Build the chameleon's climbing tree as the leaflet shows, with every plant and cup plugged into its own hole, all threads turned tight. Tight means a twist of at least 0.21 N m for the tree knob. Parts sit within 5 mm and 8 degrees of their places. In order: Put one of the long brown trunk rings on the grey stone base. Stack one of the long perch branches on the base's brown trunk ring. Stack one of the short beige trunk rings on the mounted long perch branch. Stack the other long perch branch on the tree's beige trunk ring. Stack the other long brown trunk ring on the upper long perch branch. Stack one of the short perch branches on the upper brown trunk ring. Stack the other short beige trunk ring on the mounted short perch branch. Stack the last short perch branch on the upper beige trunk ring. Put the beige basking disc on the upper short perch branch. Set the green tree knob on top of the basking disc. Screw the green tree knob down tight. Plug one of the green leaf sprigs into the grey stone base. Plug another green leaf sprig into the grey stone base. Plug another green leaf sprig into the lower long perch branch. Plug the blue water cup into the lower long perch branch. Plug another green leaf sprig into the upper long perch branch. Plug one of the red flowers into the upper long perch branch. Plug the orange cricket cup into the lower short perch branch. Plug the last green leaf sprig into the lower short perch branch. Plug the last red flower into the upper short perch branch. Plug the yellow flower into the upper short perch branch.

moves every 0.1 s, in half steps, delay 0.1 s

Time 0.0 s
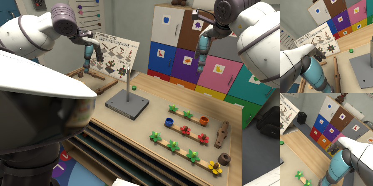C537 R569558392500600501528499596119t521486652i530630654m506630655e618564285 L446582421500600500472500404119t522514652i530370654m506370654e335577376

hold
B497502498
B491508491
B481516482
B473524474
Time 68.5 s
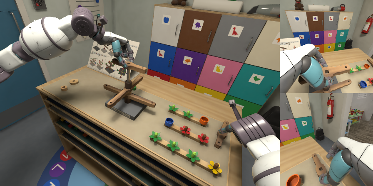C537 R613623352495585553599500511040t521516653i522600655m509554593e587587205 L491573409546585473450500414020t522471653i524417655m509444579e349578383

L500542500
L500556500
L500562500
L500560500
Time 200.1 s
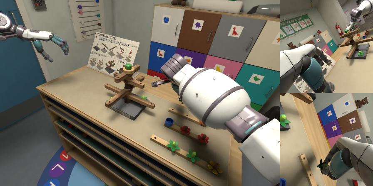C537 R561605393549587492516500599000t521542652i525569655m509556579e577565264 L391582441540591513414542471074t522489653i534395655m509395655e283575343

R416434547500510500500
R414434547500510498500
R414436547500510498500
R414434547500510498500
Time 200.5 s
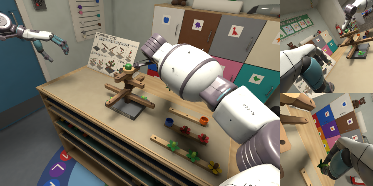C537 R544592403549587489523500597000t521542652i525569655m509556579e567557280 L391582441540591513414542471074t522489653i534395655m509395655e283575343

R414436547500508500500
R414434547500508500500
R414436547500510500500
R414434547500510498500
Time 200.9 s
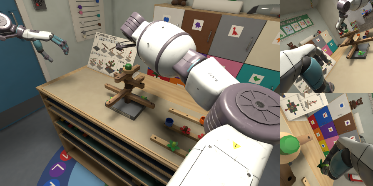C537 R526578412547587485529500596000t521542652i525569655m509556579e552548296 L391582441540591513414542471074t522489653i534395655m509395655e283575343

R414436547502508498500
R414434547502508498500
R414436547500510500500
R412436547500510500500
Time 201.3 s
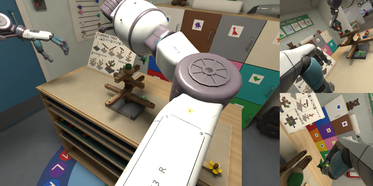C537 R508565422547587482536500593000t521542652i525569655m509556579e533540309 L391582441540591513414542471074t522489653i534395655m509395655e283575343

R410444547502510498500
R403462542502510498500
R398486535502510498500
R401524525500508498500
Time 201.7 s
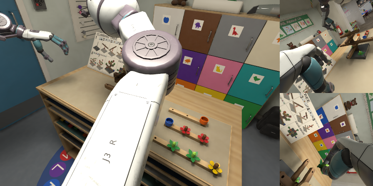C537 R488555431545587478543501590000t521542652i525569655m509556579e508533319 L391582441540591513414542471074t522489653i534395655m509395655e283575343

R410558512500508498500
R428586500500506498500
R443596492502504498500e498548518
R453604485502504500500
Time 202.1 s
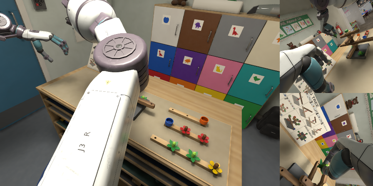C537 R471568433545586476548500588000t521542652i525569655m509556579e493537325 L391582441540591513414542471074t522489653i534395655m509395655e283575343

R454604483500504502500
R457598485498504502500
R461590488
R475572491500502500500
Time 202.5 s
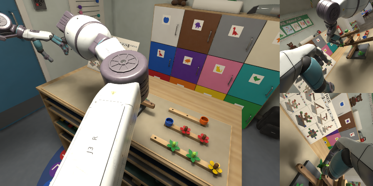C537 R461589429543586475550500586000t521542652i525569655m509556579e494548328 L391582441540591513414542471074t522489653i534395655m509395655e283575343

R487550495
R498526500
hold
R500500500
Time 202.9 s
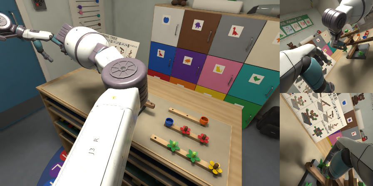C537 R459598429543586475551500586000t521542652i525569655m509556579e494553330 L391582441540591513414542471074t522489653i534395655m509395655e283575343

hold
R500502500
R502518502502500500500
R502536502504500498500
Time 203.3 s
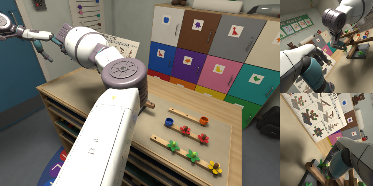C537 R459598429543587475551500586000t521542652i525569655m509556579e494553330 L391582441540591513414542471074t522489653i534395655m509395655e283575343

R502544502e508532505
R502542502e506530505
R502532500
R500522500
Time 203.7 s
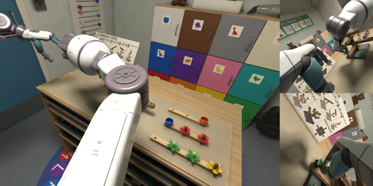C537 R459607429544587476551498586000t521542652i525569655m509556579e496558331 L391582441540591513414542471074t522489653i534395655m509395655e283575343

R498508500
hold
R500500500t502508498
hold
